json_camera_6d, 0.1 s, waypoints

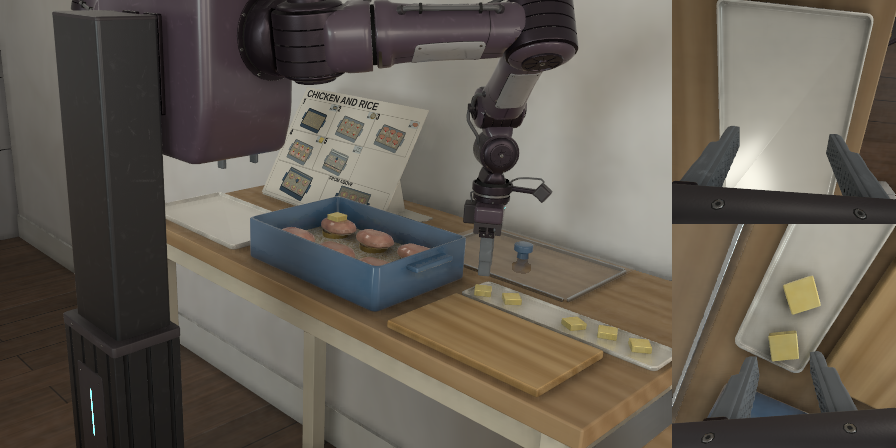R 269 71 1389, -2 95 32, -25 30 -92, 44. L -217 -142 1710, -2 95 31, -73 20 -65, 76. Base. Camera 560, 2 -95 -31
{"right": {"position": [0.269, 0.071, 1.389], "rotation": [0.968, 0.102, -0.230, -0.250, 0.299, -0.921], "gripper": 0.044}, "left": {"position": [-0.217, -0.142, 1.710], "rotation": [0.680, 0.244, -0.691, -0.733, 0.198, -0.651], "gripper": 0.076}, "base": [0.000, 0.000, 0.000]}

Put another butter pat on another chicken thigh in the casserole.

{"right": {"position": [0.268, 0.081, 1.392], "rotation": [0.965, 0.104, -0.239, -0.260, 0.301, -0.918], "gripper": 0.044}, "left": {"position": [-0.217, -0.142, 1.709], "rotation": [0.684, 0.242, -0.688, -0.729, 0.200, -0.654], "gripper": 0.076}, "base": [0.000, 0.000, 0.000]}
